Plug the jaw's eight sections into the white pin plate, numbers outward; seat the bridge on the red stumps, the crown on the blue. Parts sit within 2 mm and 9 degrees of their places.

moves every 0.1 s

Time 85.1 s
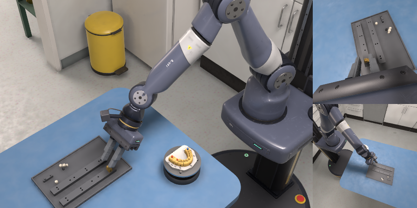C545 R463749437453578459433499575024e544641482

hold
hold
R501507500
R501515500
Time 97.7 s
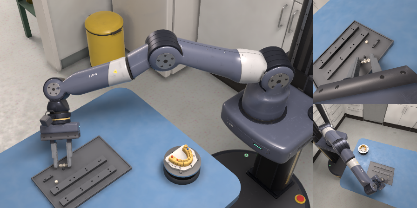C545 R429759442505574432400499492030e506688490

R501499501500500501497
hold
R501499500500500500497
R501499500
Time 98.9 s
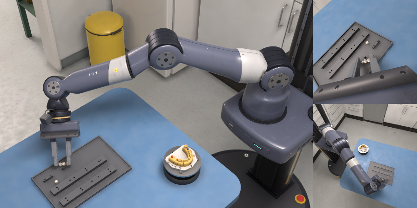C545 R429758442505574432400499492027e506687491

R502481501500499500500
R511485504500498501500
R520494507500497501500
R520503507500497500500
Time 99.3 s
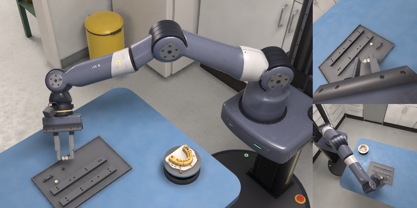C545 R433752444506574433401498490027e509679492

R514511505500498499500
R508510502
R504503501500499500500
hold
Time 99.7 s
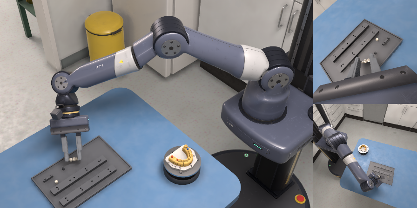C545 R437755445508574433401499487027e510678492

hold
R501504500
R501508500
R501509500
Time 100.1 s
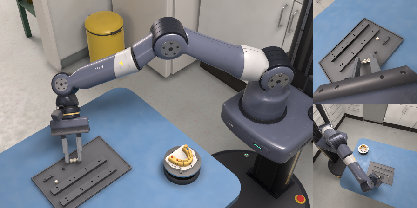C545 R437757445508574433401499487027e509679492

R501506500
R501503500
hold
hold
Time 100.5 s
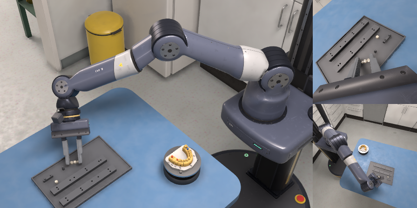C545 R437759445508574433401499487027e509680492

R501499501500500500508
hold
hold
hold
R501498500
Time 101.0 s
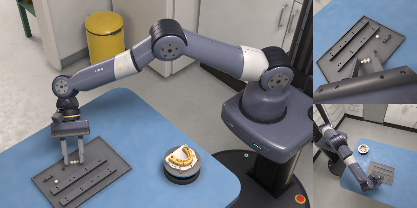C545 R437759445508574433401499487035e509680492

R501493500
R501487500499501501500
R500484500496505501500
R500485501493511501500
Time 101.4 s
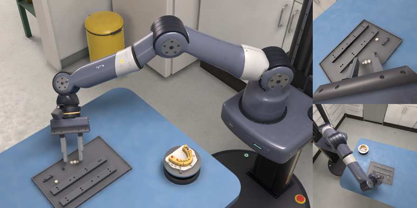C545 R437755445505572431400498490035e510677493

R500488501491515502500
R500490501491516502500
R499492501492516501500
R499493501493517501500
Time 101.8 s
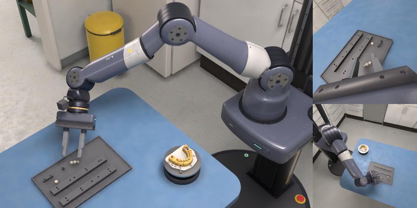C545 R436751445487562423401496514035e515668495

R500495501495518501500
R500495501496518501500
R500496501497518501500
R500496501497519501500
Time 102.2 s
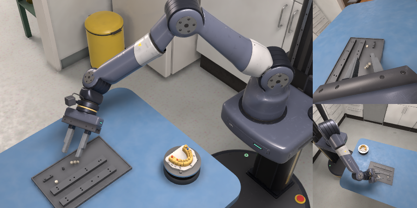C545 R436749445467557424407496537035e520660494

R500497501499519501500
R499497502500518500500
R499498502501518500500
R500498502502519499500
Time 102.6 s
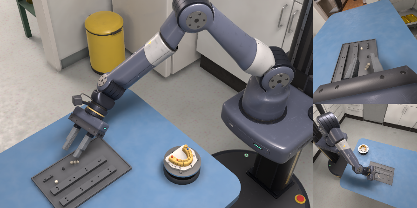C545 R435748446445555438423496564035e526654491

R500498501503519499500
R500498501503518498500
R500500502503518497500
R500500502503518496500
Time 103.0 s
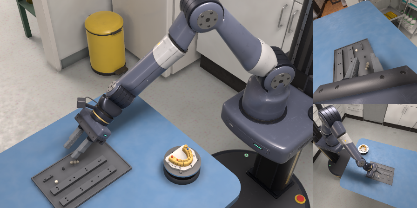C545 R435747446433559454441496581035e531651485

R500500501503518495500
R499499502503518496500
R499500502502515495500
R500501501501513494500
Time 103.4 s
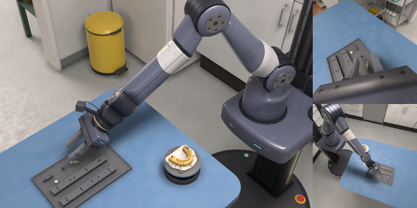C545 R434748446428565477467496594035e533650480

R500502501501513492500
R501504501500513491500
R500504501499512492500
R500502500499507495500
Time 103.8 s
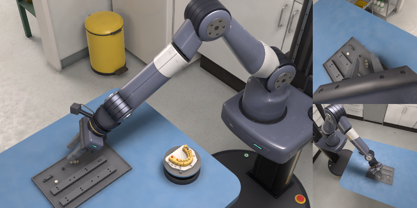C545 R434750447433574491485499599035e533651477

hold
hold
R501512500500500500497
R502524498
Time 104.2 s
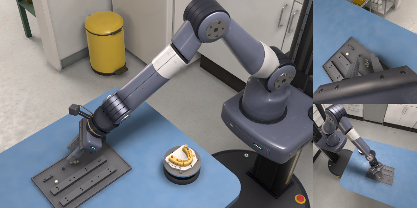C545 R434752446434575492487499599032e532653476

R501523498500500500497
R501513500
R501505501500500501497
hold
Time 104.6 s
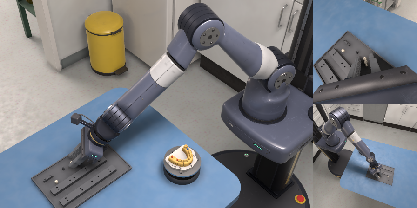C545 R434759446434575492487499599026e529656474

R501499501500500500497
hold
R500498501500500500497
hold
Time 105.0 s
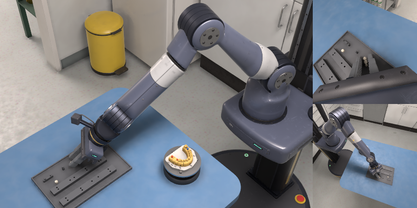C545 R434759446434575492487499599020e529656474

hold
R501500500500500500495
hold
R501499501500500500495
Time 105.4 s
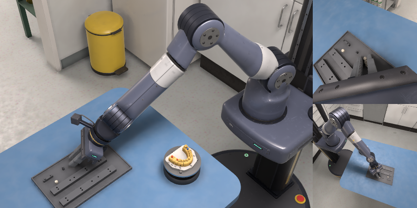C545 R434759446434575492487499599015e529656474

hold
R500499501500500500497
hold
hold
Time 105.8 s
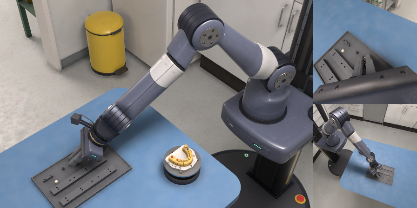C545 R434759446434575492487499599009e529656474

hold
R501494501
R501489500
R501484500
R502480500
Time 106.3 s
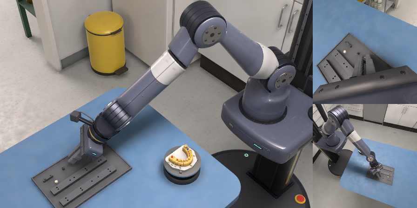C545 R434755446434575492487499599009e531654475

R509475500498503500500
R519473499497506499500
R532473498497510497500
R543475497496514495500
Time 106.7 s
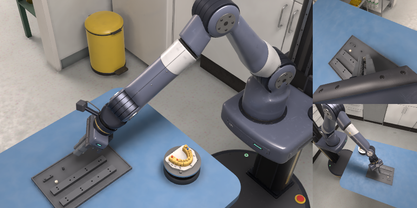C545 R442744445435576495496503600009e540646476

R549480497496517495500
R553485496498518495500
R555489496499518495500
R555491496499518496500
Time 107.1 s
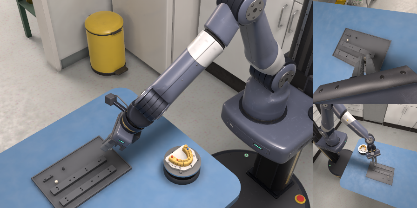C545 R464737443441580507521507597009e554637476

R555494496500518497500
R555496496501517498500
R556499496503516500500
R555501497504515501500
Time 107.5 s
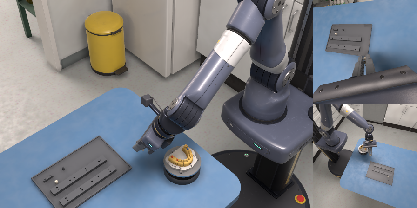C545 R488735440446581522545506589009e565633474

R549503497505512503500
R543505498505510503500
R534508498505507503500
R524508499505505502500
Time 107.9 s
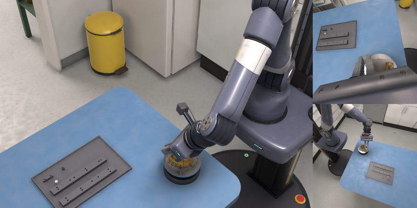C545 R507737439447577535558503582009e571633469

R513506500
R504502501501501500500
hold
hold
hold
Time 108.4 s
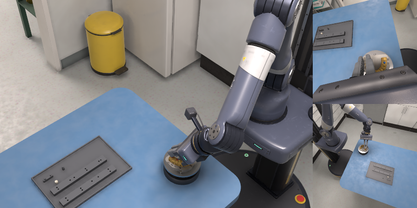C545 R510739438447575539560501580009e572634467

hold
hold
R500500501
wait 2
R500504501
R500507501
R500506500
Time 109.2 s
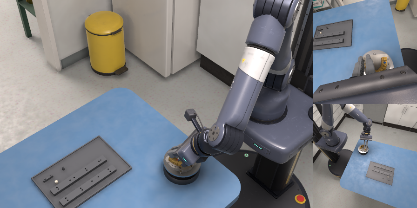C545 R510741439447575539560501580009e571635466

R501503500500500500497
R501503500
R500503500
R500502501
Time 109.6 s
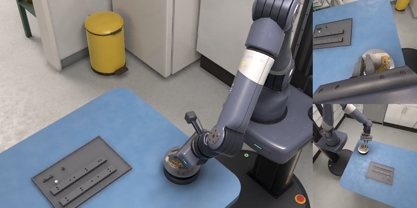C545 R510742438447575539560500580009e571636464

hold
hold
hold
R500501500
R500503500
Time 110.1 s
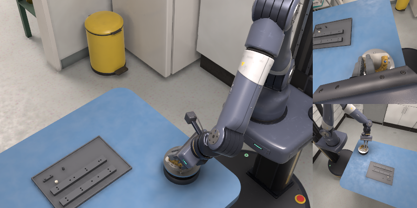C545 R510743438447575539560500580009e571636464

hold
R500502501
hold
hold
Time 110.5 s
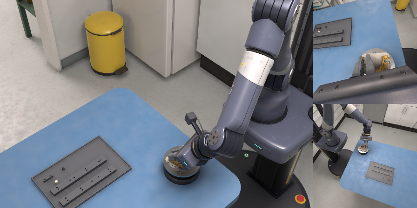C545 R510743438447575539560501580009e570636464

hold
R500502501500500500510
hold
hold
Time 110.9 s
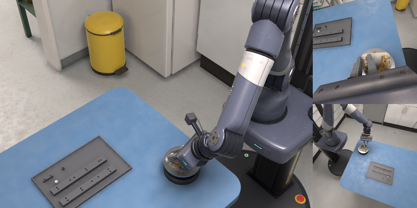C545 R510744438447575539560501580019e570636464

hold
R500495501
R500490501
R493487500
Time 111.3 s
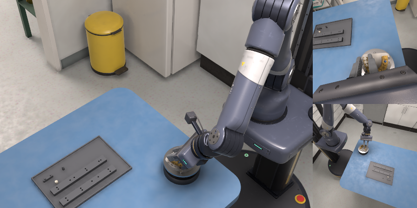C545 R510742438447575539560500580019e571635465

R480489499499502500500
R466492497499503500500
R457494496500503500500
R452496496500502500500
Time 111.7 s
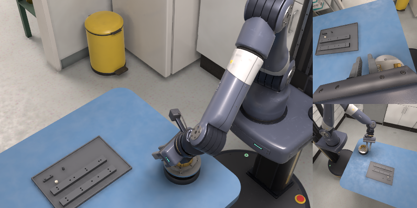C545 R497738437449575541563501578019e565637464

R449498496500501500500
R448499495500501500500
R449500495501501500500
R448502495
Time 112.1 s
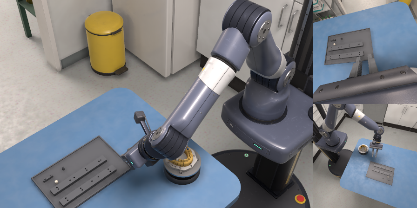C545 R475737435450576543565500576019e553645460

R448503495500499501500
R448504495500498501500
R448505495501498501500
R449507494501498502500
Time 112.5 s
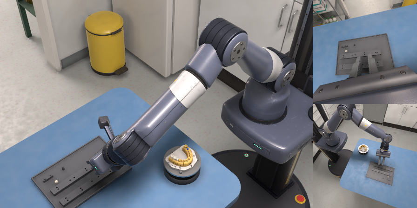C545 R452739433450575543564499577019e540657456

R449510495500498503500
R452512496500497503500
R458514496500497502500
R467516496500498502500
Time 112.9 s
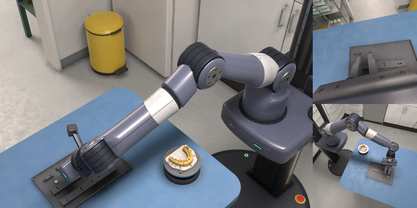C545 R433744432447573542562500578019e528673454

R477517497500498502500
R487512498
R495505499
hold
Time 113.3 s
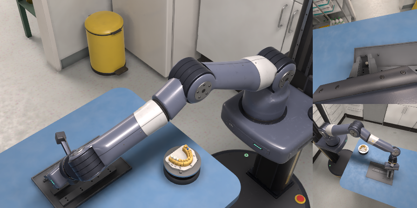C545 R424750431445573542561500580019e523682452

hold
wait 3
R501498500
hold
hold
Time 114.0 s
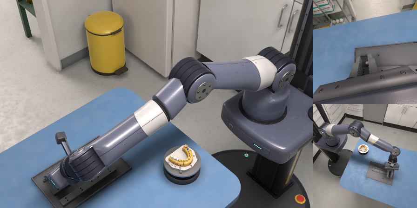C545 R425749430445572541560501580019e524682452

hold
R500513500
R499524499
R499522499
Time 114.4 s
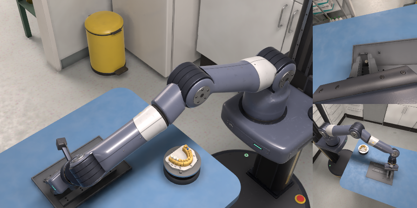C545 R424756430445572541560500580019e523685451

R500512500500500500500
R501505501
hold
hold
hold
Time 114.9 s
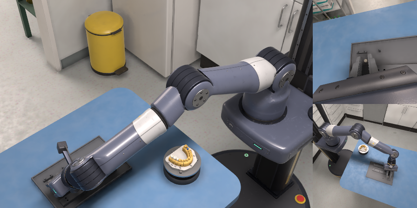C545 R424759430445572541560500580019e522687451

R500499501500500500495
hold
R501500501500500500495
hold
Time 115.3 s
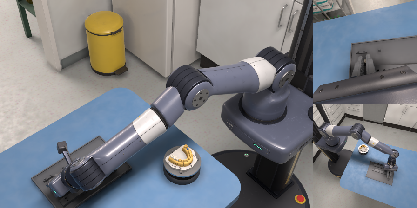C545 R424759430445572542560500580010e522687451

R501499500500500500497
hold
hold
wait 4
R500494501
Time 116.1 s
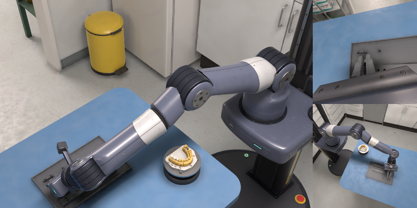C545 R424758430445572542560500580009e522688451

R500489501
R501484501
R502480501
R510476503499501500500
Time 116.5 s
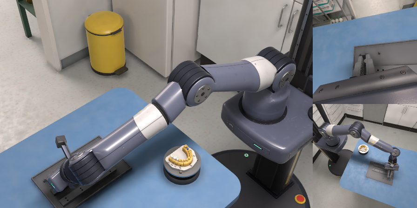C545 R425751430445572542560500580009e523684452

R521475505498503499500
R534475507497506499500
R544478509498508498500
R549482510498509498500
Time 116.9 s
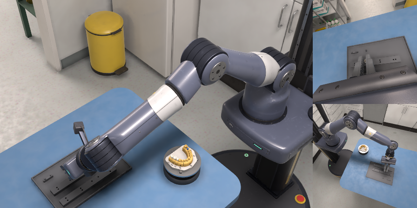C545 R440741432450575544567502574009e531668454

R553485511498509498500
R554488511498509498500
R554491511498509498500
R554493511499509498500
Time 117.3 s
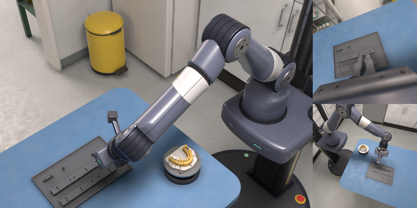C545 R463737436457577547576503565009e543653458

R555494512500509498500
R555495512500508499500
R555497512500508500500
R554498511501507500500
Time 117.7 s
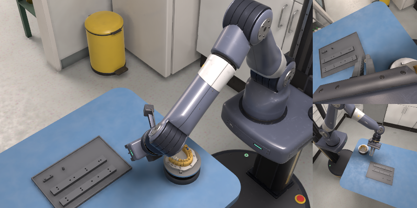C545 R487735441463578551583503556009e555643462

R555499511501506500500
R554501511502505500500
R552502511502505500500
R548504510503504500500
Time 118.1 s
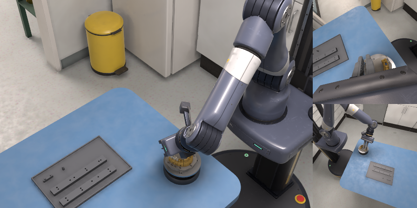C545 R510736445466576555587503550009e566637465

R542505509503502501500
R533506507503501500500
R524507506503501500500
R513504503
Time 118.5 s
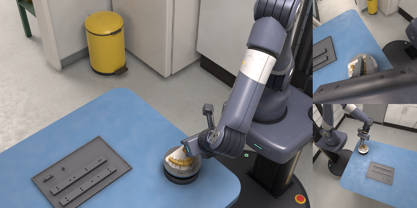C545 R523739447466573559587501549009e572635465

R504501502501500499500
R500500501
hold
hold
hold
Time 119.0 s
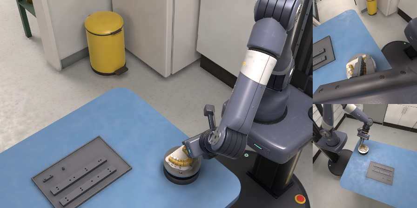C545 R523739447466573559587500549009e572636464

hold
R500500501
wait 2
R499504501
R499507501
R499506501
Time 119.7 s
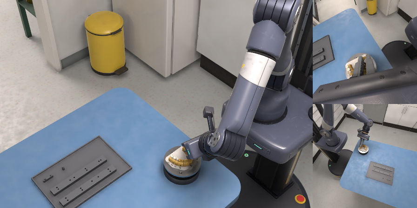C545 R523741447466573559587500549009e571636463

R499502501
R497500500
R496500499
hold
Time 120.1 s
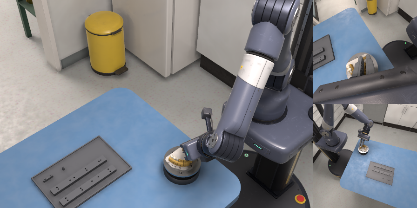C545 R521742447466573559587500549009e570637462

R500501500
R500502501
R500503501
hold
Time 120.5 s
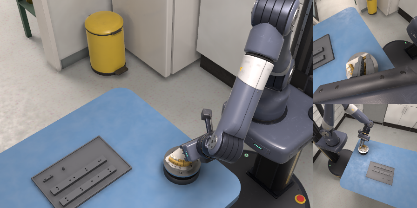C545 R521743447466573559587500549009e570637462

hold
hold
R500501501
R500503501
hold
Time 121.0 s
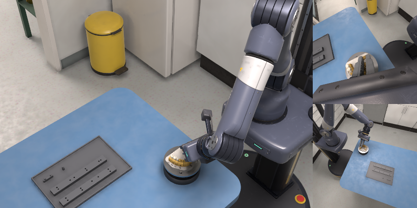C545 R522743447466573559587501549009e570637461

hold
R500502501500500500515
hold
hold
